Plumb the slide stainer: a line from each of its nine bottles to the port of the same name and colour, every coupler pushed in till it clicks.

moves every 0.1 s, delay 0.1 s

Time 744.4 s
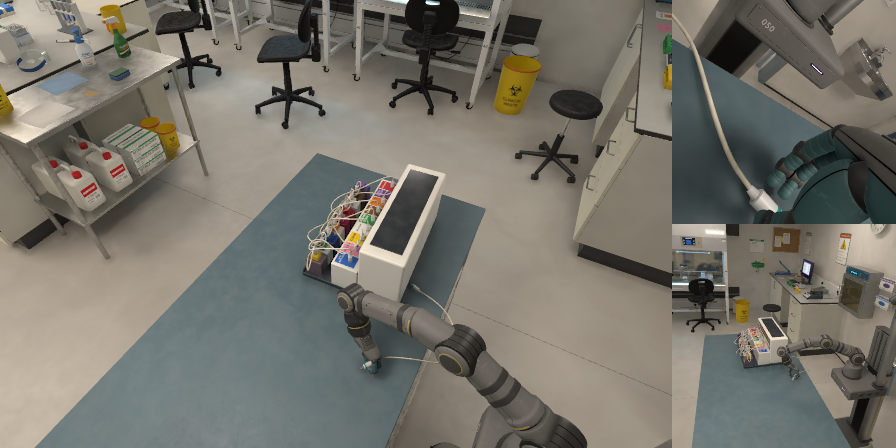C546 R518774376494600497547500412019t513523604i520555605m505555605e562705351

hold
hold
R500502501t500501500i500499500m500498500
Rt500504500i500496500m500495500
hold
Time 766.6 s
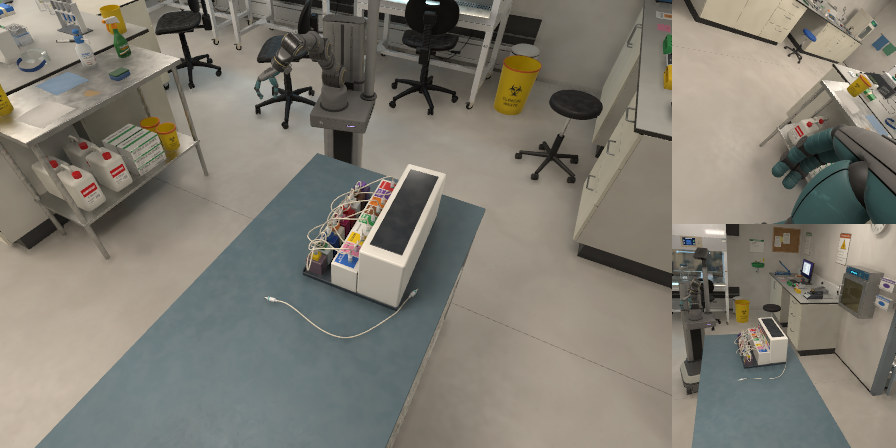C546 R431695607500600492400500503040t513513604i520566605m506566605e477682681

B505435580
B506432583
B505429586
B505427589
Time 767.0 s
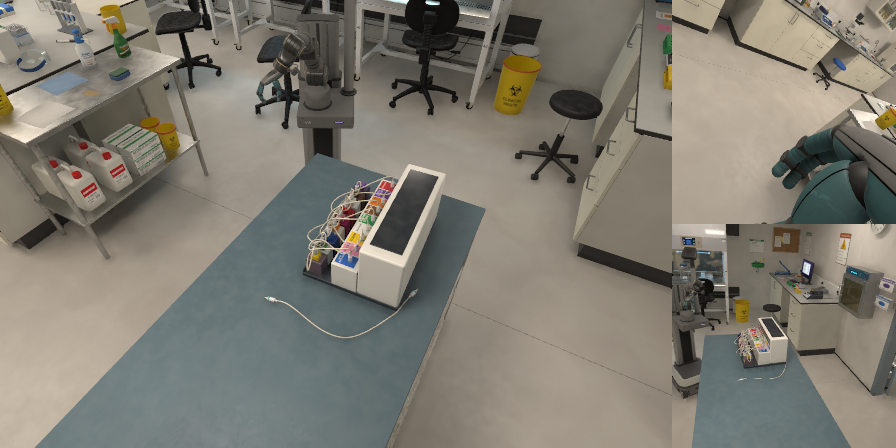C546 R434695600501600492401500485040t513513604i520566605m506566605e464682681

B506425591
B507424592
B507424593
B506424593
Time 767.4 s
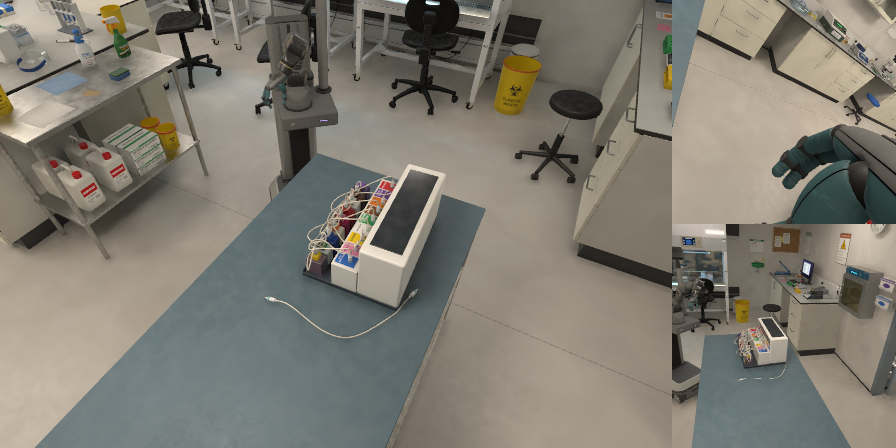C546 R441695592503600492409500458040t513513604i520566605m506566605e450682679

B506425593
B506425591
B506427589
B506429587
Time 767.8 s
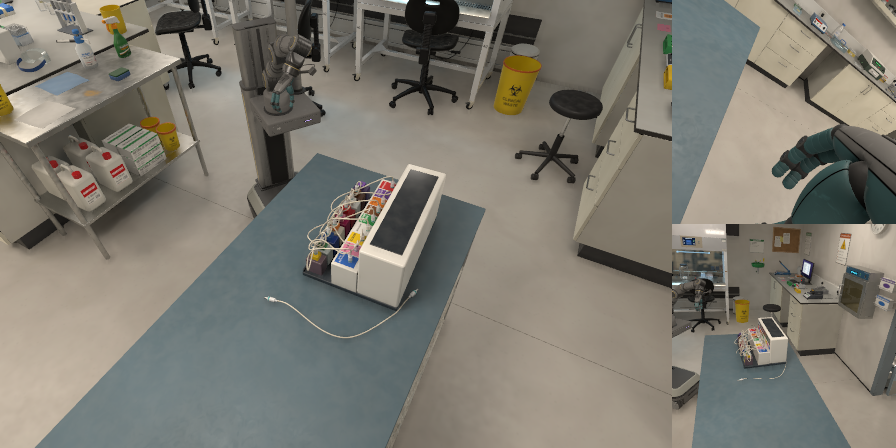C546 R450695586505600493423500436040t513513604i520566605m506566605e436682672

B506432584
B505434580
B504438575
B504442571
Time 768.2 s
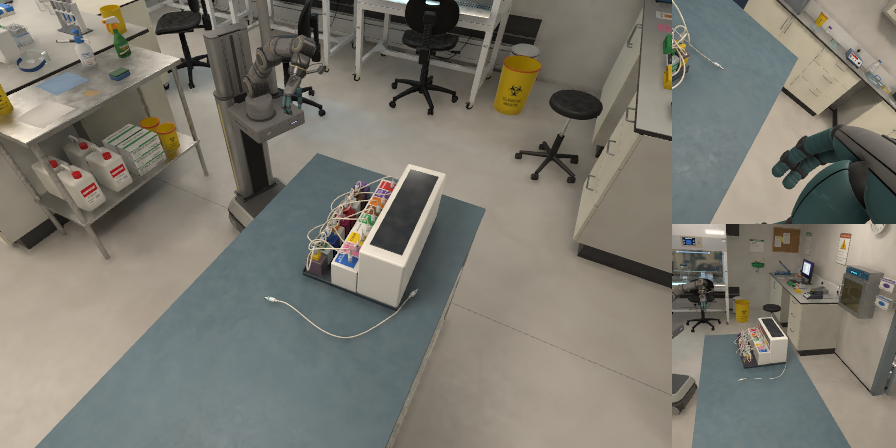C546 R459695582507600495440500420040t513513604i520566605m506566605e425682663

B503446566
B503450560
B502456554
B502461548
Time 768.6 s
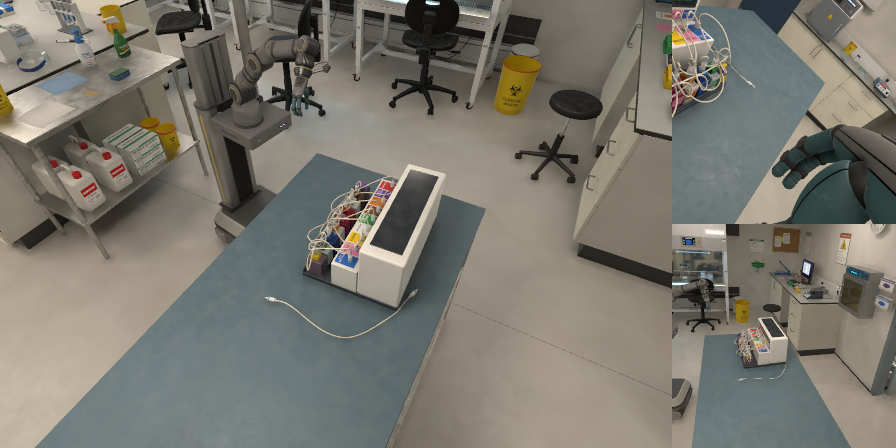C546 R465695581507600496454500411040t513513604i520566605m506566605e418682655

B501467541
B501472533
B500479526
B500485519
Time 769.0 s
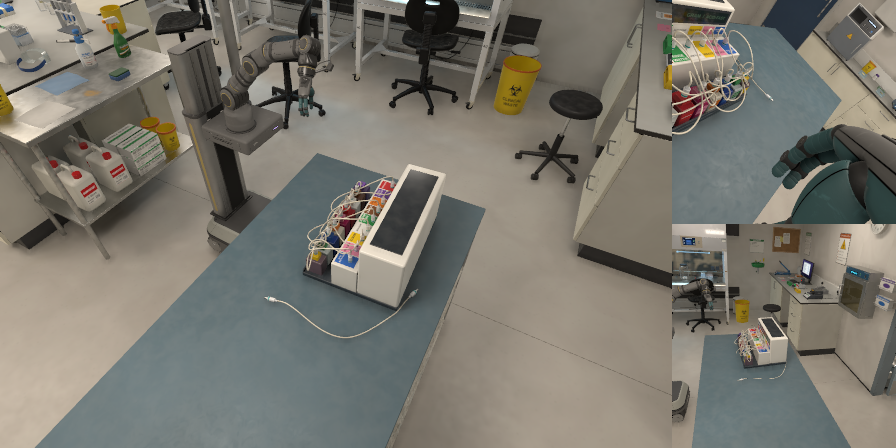C546 R470695581508600497465500406040t513513604i520566605m506566605e415682648

B500491511
B501495504
B501494500
B502488500
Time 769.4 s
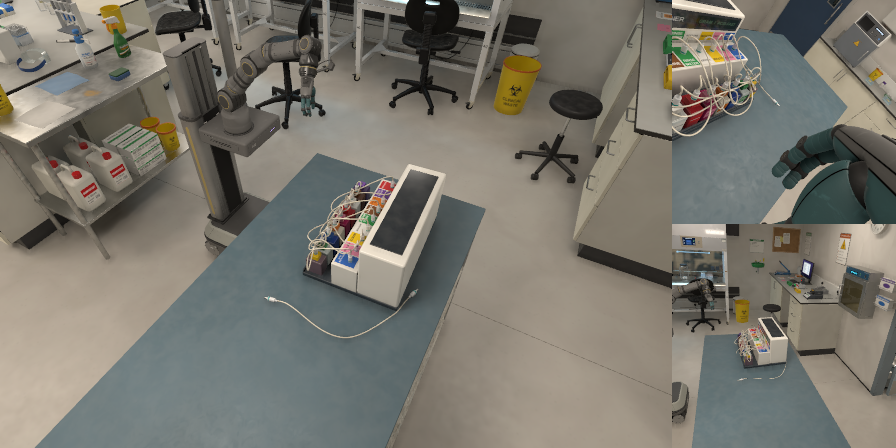C546 R472695581508600497470500405040t513513604i520566605m506566605e414682646

B503479500
B504471500
B505463500
B507456500
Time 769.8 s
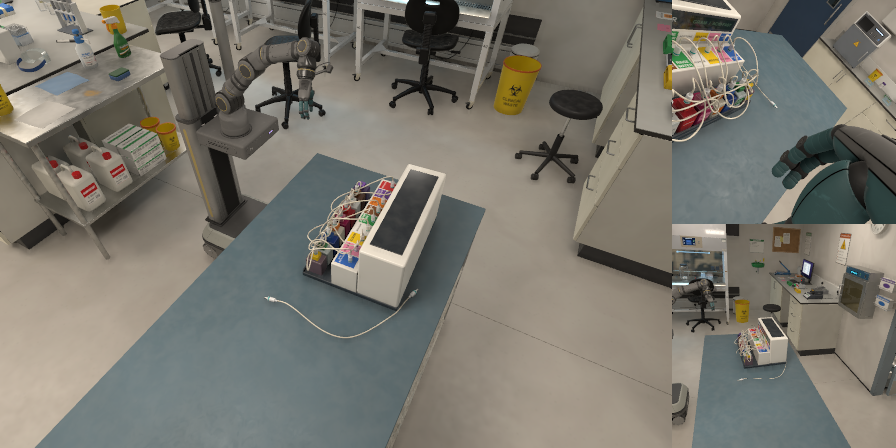C546 R470695575508600497470500405040t513513604i520566605m506566605e411682639

B508450500
B508444500
B509438500
B510433500
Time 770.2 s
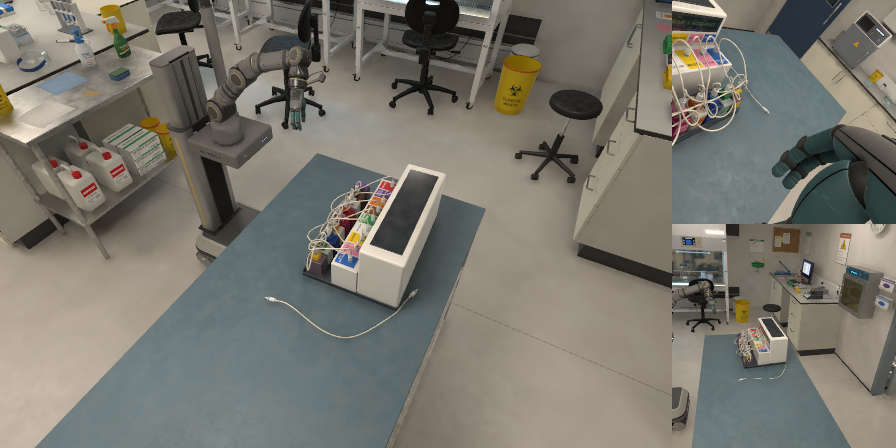C546 R465695559508600497470500405040t513513604i520566605m506566605e405682621

B511429500
B511427500
B511424500
B511423500
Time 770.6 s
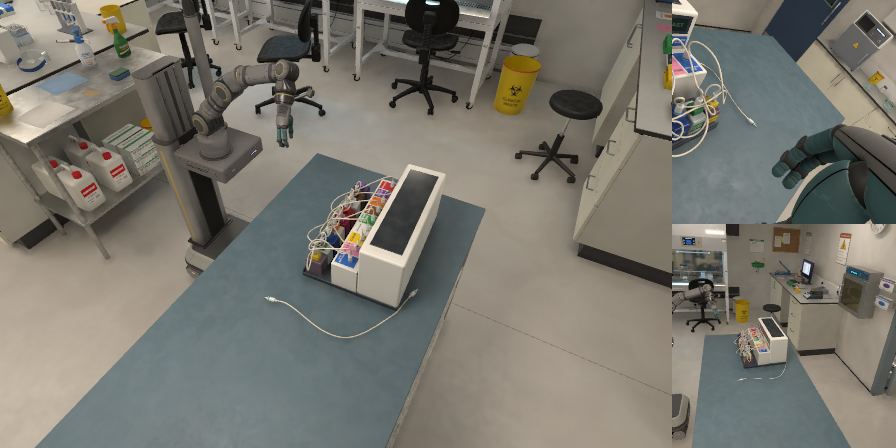C546 R454695530508600497470500405040t513513604i520566605m506566605e395682595

B512421500
B512422500
B512423500
B511425501
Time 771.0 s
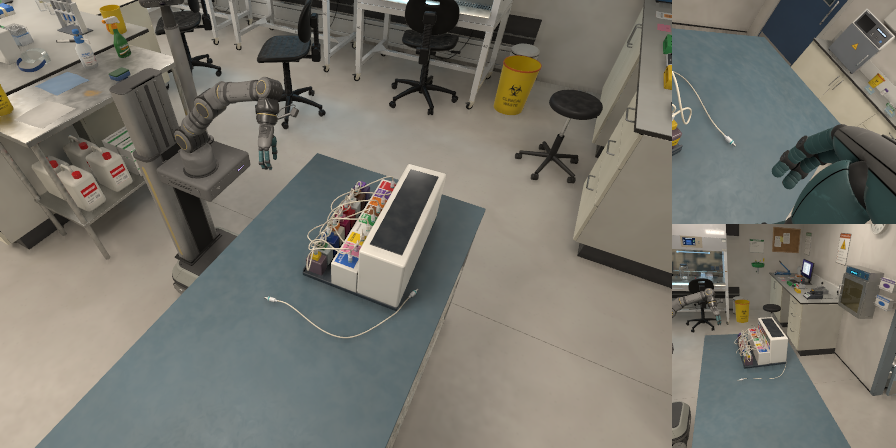C546 R445695505508600497470500405040t513513604i520566605m506566605e385682566

B511428501
B510432500
B509436500
B508441500
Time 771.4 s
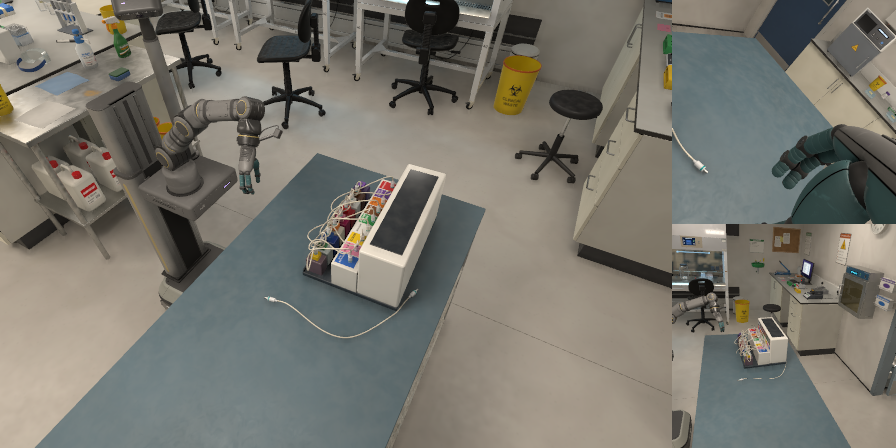C546 R433695473508600498470500405040t513513604i520566605m506566605e375682539

B508447500
B507454500
B506460500
B505467500
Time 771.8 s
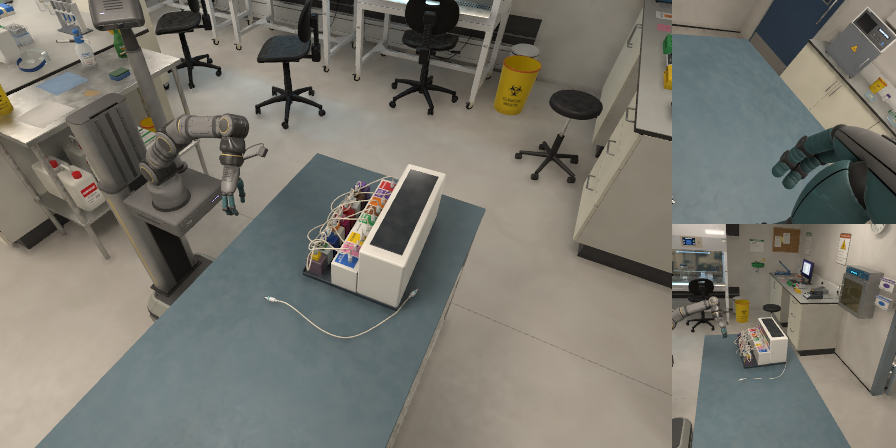C546 R427695455508600498470500405040t513513604i520566605m506566605e367682518

B504475500
B503484500
B501492500
hold
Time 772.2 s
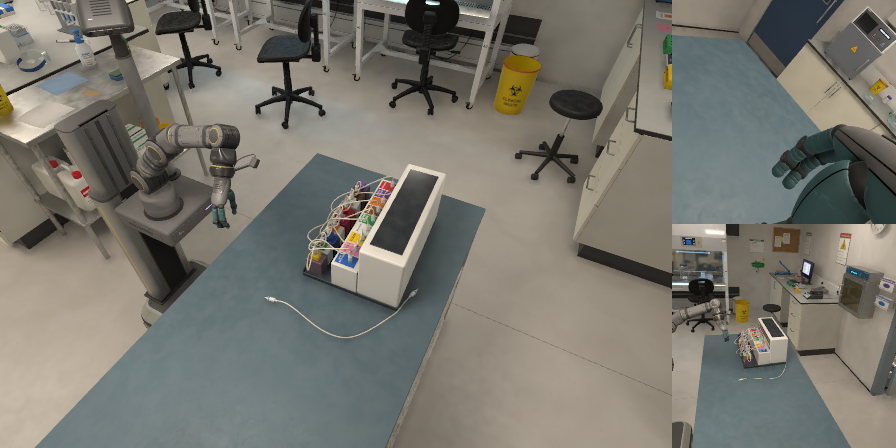C546 R422695443508600498470500405040t513513604i520566605m506566605e364682508

R500499501
hold
hold
R502507498
